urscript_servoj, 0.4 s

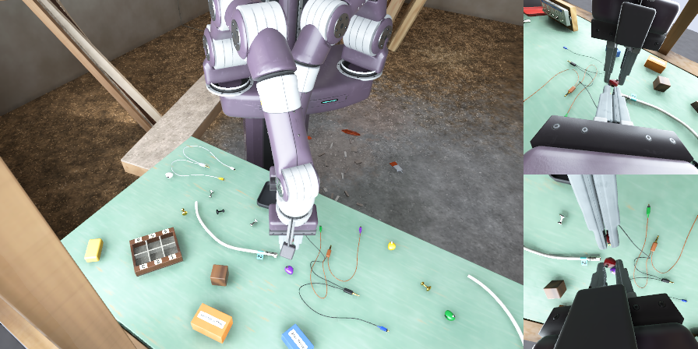R joints -7 36 39 65 3 47 -163, 487 -128 68, -12 2 -99, 20 98 0, 20. L joints -56 20 80 65 51 -54 167, 430 -110 78, 88 -18 -43, -20 -98 0, 5. Torso joints 716. Camera 916 -283 734, -69 15 -71, 21 98 0
servoj([-0.1236, 0.6254, 0.6863, 1.1306, 0.0497, 0.8146, -2.8503]) # right
rq_move(200) # right
servoj([-0.9824, 0.3500, 1.3948, 1.1306, 0.8935, -0.9470, 2.9161]) # left
rq_move(242) # left
set_torso([0.716])

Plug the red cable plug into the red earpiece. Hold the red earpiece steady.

servoj([-0.1219, 0.6247, 0.6866, 1.1322, 0.0510, 0.8149, -2.8507]) # right
rq_move(255) # right
servoj([-0.9756, 0.3668, 1.3851, 1.1150, 0.8913, -0.9402, 2.9094]) # left
rq_move(255) # left
